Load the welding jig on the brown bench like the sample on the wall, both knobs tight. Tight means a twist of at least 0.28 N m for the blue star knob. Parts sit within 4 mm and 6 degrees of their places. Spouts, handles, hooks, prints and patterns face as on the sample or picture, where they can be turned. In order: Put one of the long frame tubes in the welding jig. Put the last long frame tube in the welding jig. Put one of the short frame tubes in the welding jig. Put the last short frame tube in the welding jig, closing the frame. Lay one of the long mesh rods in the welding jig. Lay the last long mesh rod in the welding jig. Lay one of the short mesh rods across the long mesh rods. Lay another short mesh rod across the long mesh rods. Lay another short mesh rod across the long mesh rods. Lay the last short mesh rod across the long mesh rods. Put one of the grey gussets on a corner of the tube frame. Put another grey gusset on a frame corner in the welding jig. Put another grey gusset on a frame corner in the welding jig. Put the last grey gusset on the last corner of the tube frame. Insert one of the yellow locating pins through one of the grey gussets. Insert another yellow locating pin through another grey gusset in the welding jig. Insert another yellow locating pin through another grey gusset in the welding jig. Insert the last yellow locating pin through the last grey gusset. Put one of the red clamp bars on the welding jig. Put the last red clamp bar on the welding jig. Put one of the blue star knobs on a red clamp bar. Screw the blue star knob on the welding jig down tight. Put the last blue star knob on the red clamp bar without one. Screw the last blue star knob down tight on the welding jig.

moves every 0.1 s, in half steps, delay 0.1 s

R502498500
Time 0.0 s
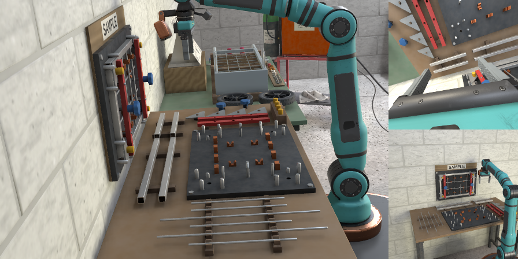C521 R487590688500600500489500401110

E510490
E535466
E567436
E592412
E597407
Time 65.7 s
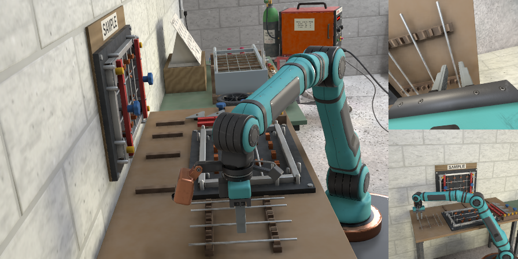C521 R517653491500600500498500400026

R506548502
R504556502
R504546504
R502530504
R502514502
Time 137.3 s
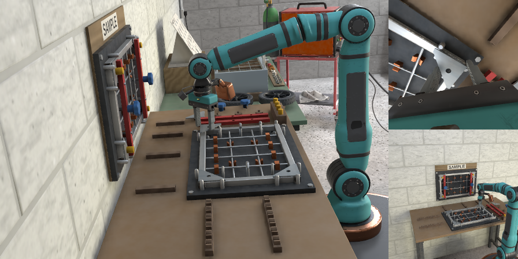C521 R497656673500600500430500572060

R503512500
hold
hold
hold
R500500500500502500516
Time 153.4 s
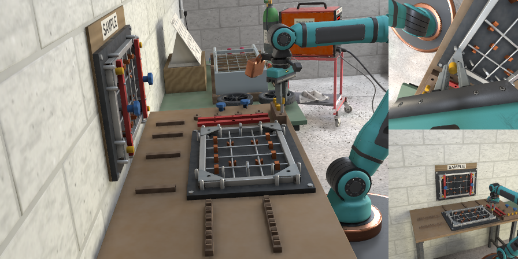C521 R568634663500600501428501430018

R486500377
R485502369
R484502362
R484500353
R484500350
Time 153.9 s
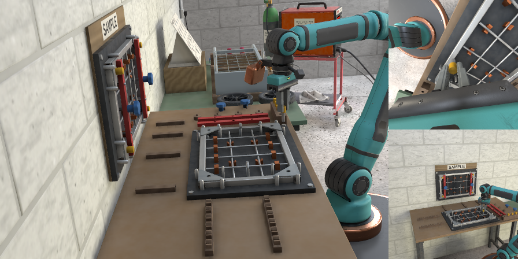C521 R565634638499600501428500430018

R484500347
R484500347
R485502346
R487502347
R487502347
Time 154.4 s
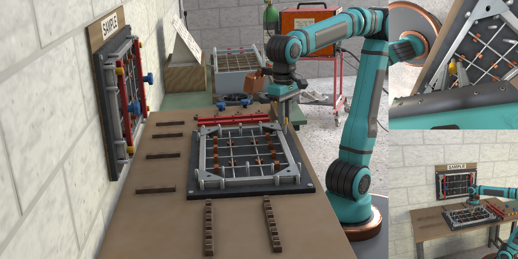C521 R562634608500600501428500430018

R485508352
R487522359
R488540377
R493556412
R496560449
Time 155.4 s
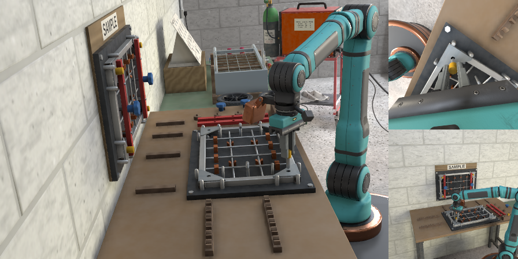C521 R558646572500600500428500430018

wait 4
R503496503
hold
hold
hold
R503504503500502503500
R503510503
R503518503
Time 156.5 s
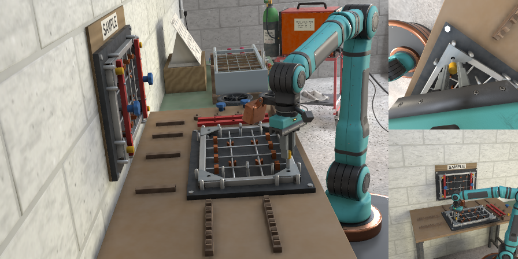C521 R558646572499600500428500431018

R503522503
R501520501
R501512501
R501506501
hold
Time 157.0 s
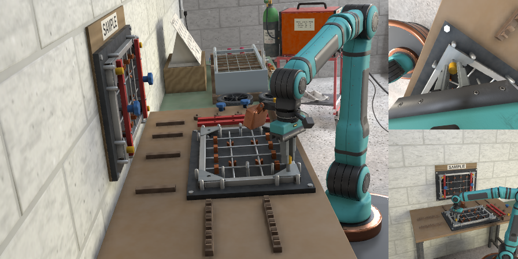C521 R558650572499600500428499431018

hold
hold
R501502501
R503508500500502500500
R503518500
R503522500
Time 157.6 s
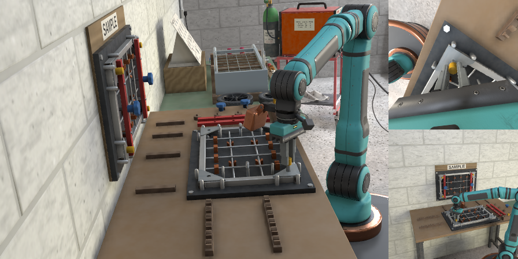C521 R558652572499600500427499431018

R503524503
R501522501
R501516501
R501510501
hold
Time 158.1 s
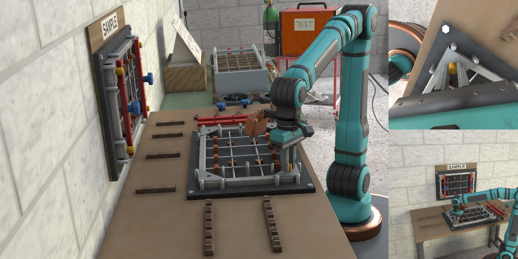C521 R558657572499600500427500432018

hold
R503500503500500500520
hold
hold
hold
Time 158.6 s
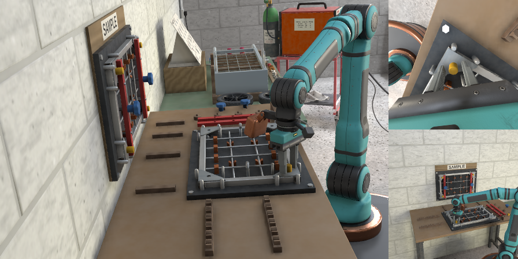C521 R558657572499600500427500432038

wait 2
R501480501
R502460504
R502432516
R505418535
R509430575
R513456611
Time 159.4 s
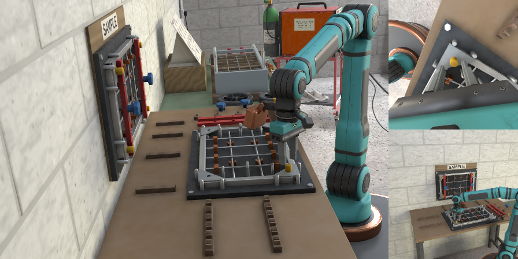C521 R558649574499600500427500432038

R517482640
R519494649
R519498649
R517498651500498500500
R518498651
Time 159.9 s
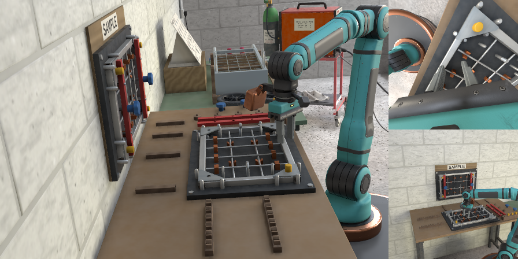C521 R561643600499600500427499432038

R517500651
R518500650
R518500650
R517500644
R517498638
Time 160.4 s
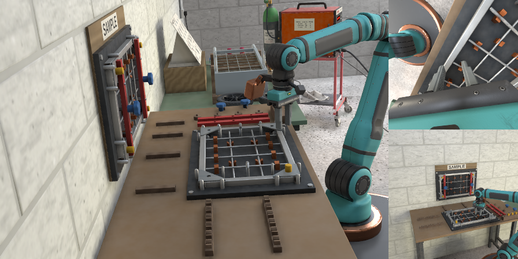C521 R564643631500600499428499431038

R514500630
R514498624
R513500617
R513500614
R511500610
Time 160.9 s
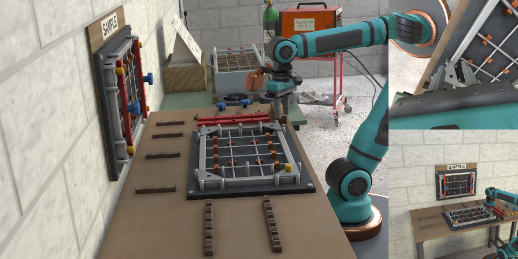C521 R567643657499600499428499431038

R511498610503498500500
R511498607
R509498609
R510500610
R510500613
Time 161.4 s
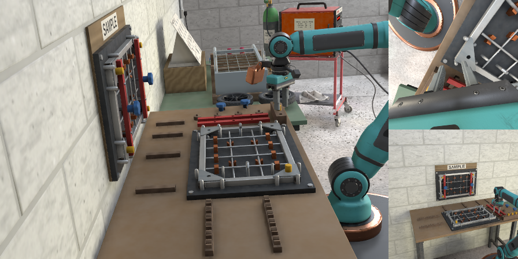C521 R570643679499600499428499430038

R510500613
R512500617
R512502620
R512510614
R510518596
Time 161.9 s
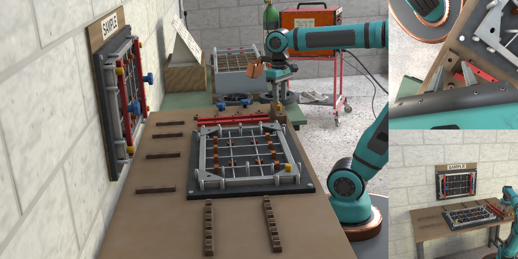C521 R572643702499600499428499430038

R507522568
R503520537
R502514516501500499500
hold
hold
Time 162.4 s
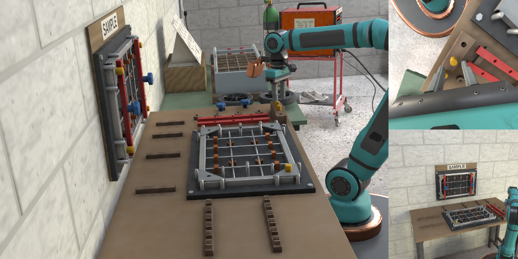C521 R573647715499600500428499430038

hold
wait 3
R499500499
hold
hold
hold
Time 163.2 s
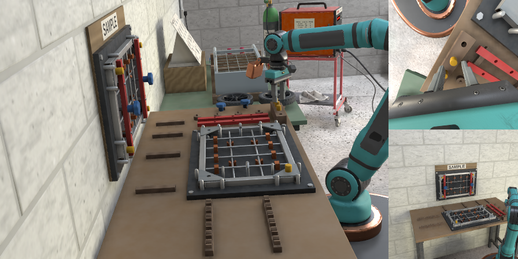C521 R573648715500600500428500430038

R503500500
R501512499
R499526499
R499540499
R500546500
R500538500
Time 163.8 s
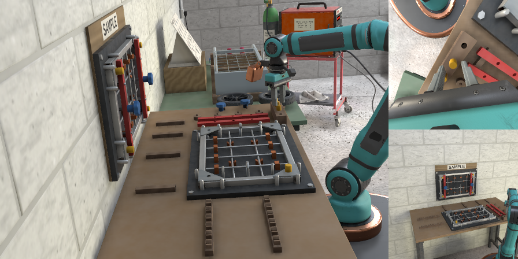C521 R572652715500600500428500430038

R500524500
R500512500
hold
R503500500
hold
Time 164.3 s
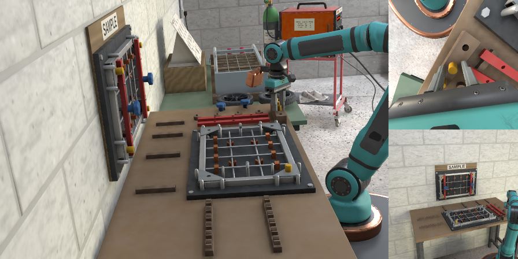C521 R572657715500600500428500430038

hold
hold
R500498500500500500462
hold
hold
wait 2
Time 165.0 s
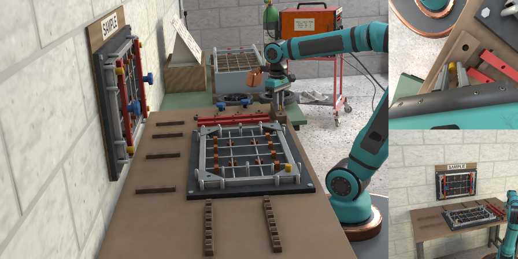C521 R572657715500600500428500430018

hold
R503486500
R503470500
R501446501
R500430500
R500416497
R497412489
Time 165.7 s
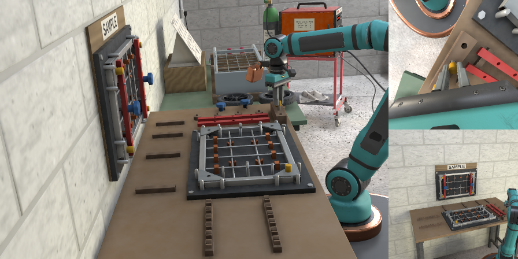C521 R572650715500600500428500430018

R489430456
R478454420
R470478393
R466490383
R466496383
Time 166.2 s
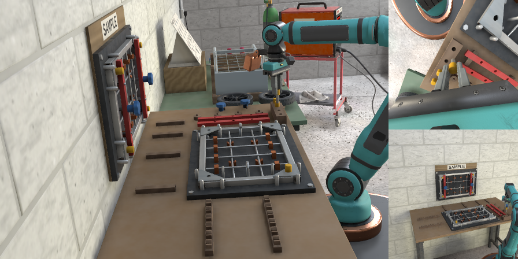C521 R569637705500600501428501430018

R466500383
R467506385
R467516385
R469528394
R478540420
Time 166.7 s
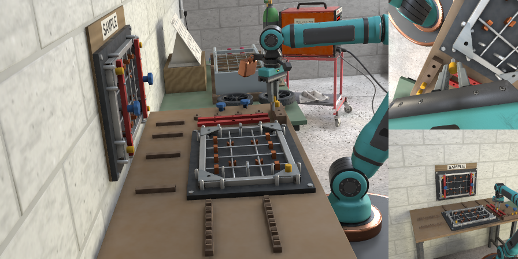C521 R562638681500600501428501430018

R487544451
R494536477
R498522493
R500510497
hold
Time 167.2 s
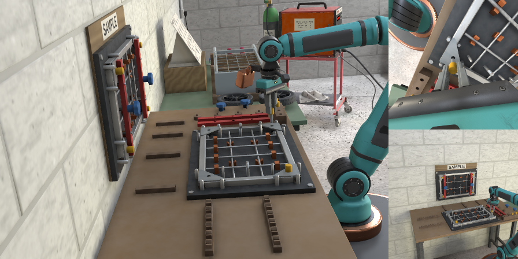C521 R559645671500600500428500430018

hold
hold
R501504501
R501512501501502501500
R501520501
R500522500
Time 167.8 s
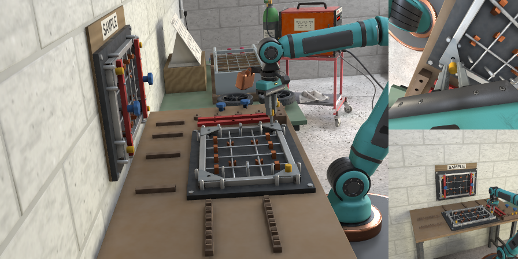C521 R559647671500600500428500430018

R500518500
R500514500
hold
hold
hold
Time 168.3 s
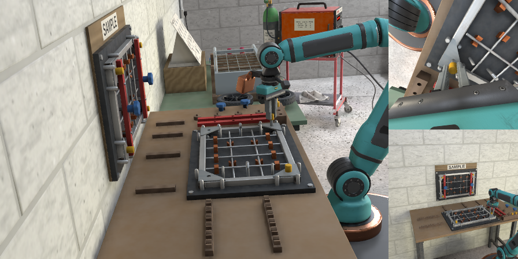C521 R559650671499600500428500431018

hold
R501504499
R501510499
R501518499
R501522499
R503524500
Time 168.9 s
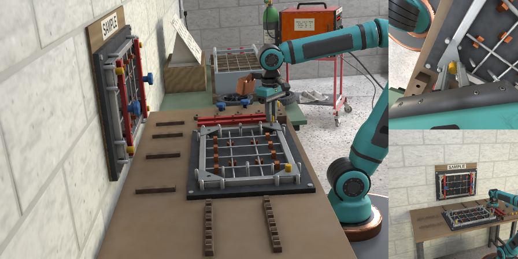C521 R559653671499600500428500431018

R503524500
R501518501
R500510500
R500504500
hold
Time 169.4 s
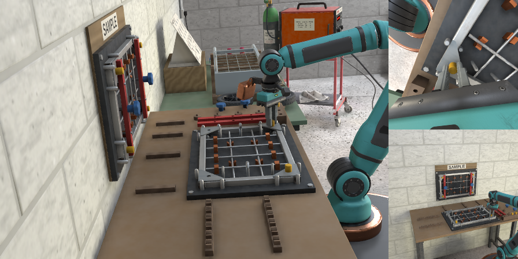C521 R559657671499600500428500431018

hold
R500500500500500500520
hold
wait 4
R501486499
R503472500
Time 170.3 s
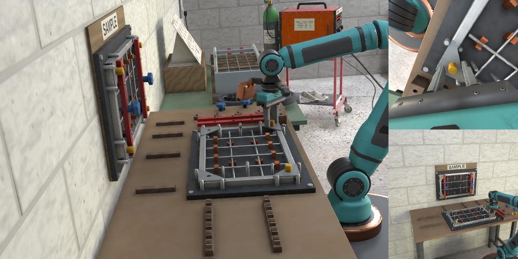C521 R559657671499600500428500431038

R503448503
R505434513
R511438544
R519454579
R527476605
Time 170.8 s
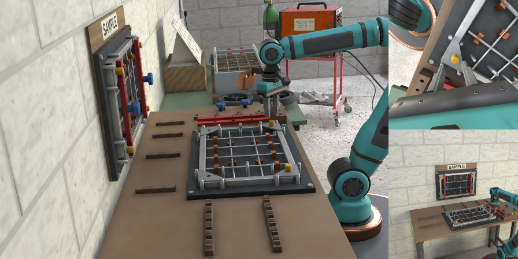C521 R560647674499600500428500431038

R528488615
R531496618
R531500621501498499500
R531502624
R531502627
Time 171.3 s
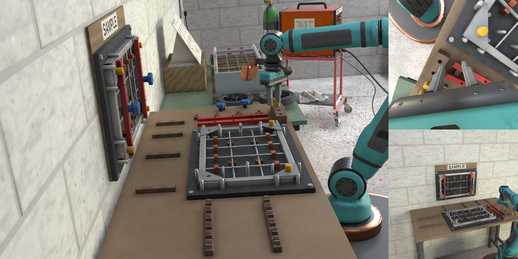C521 R566644698499600499428499431038

R531502627
R530502624
R529506611
R523512589
R517516561
